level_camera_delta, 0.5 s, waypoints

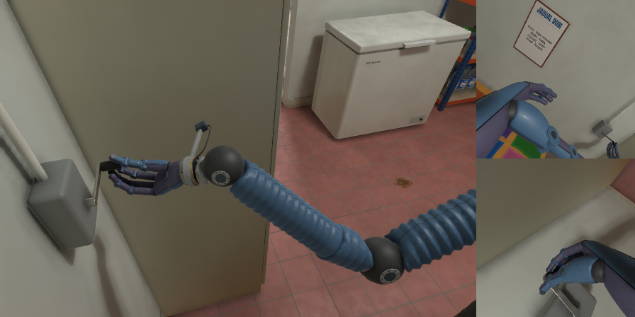R -270 444 469, -93 -36 -4, -36 92 15, 24, tips 14 21 145, 23 58 142, 6 62 142, -10 54 138. L 329 225 -65, -74 19 65, 66 -3 75, 116, tips 15 27 139, 23 -111 142, 6 -111 142, -11 -111 137. Camera 1662, -1 68 74, 100 2 0

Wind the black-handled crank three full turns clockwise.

R504442484559498518483t504546494i497476489m500481492r500499500 L500500500500500500500
